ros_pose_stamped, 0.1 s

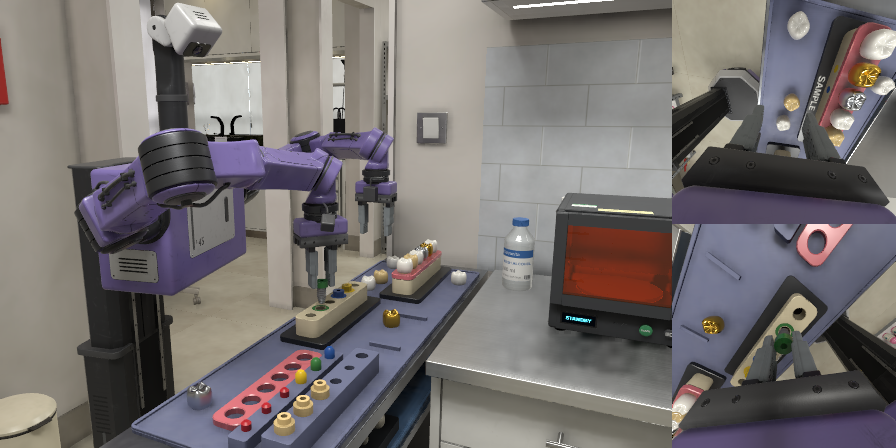R 397 -71 114, 0 0 -100, -80 -60 0, 25. L 427 289 138, 0 0 -100, 98 -18 0, 55. Base. Camera 716 -1052 445, -28 94 -21, 96 28 -1
right_pose: {position: {x: 0.3975, y: -0.0707, z: 0.1142}, orientation: {x: 0.895, y: -0.446, z: 0.001, w: 0.001}}
right_gripper: {position: 0.0249}
left_pose: {position: {x: 0.4275, y: 0.2894, z: 0.1383}, orientation: {x: 0.768, y: 0.640, z: 0.000, w: 0.001}}
left_gripper: {position: 0.0550}
base: {forward: 0.0000, left: 0.0000, turn_left: 0.000}

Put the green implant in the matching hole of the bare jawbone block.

right_pose: {position: {x: 0.3933, y: -0.0651, z: 0.1071}, orientation: {x: 0.910, y: -0.414, z: -0.003, w: -0.001}}
right_gripper: {position: 0.0000}
left_pose: {position: {x: 0.4276, y: 0.2895, z: 0.1382}, orientation: {x: 0.768, y: 0.640, z: -0.001, w: 0.001}}
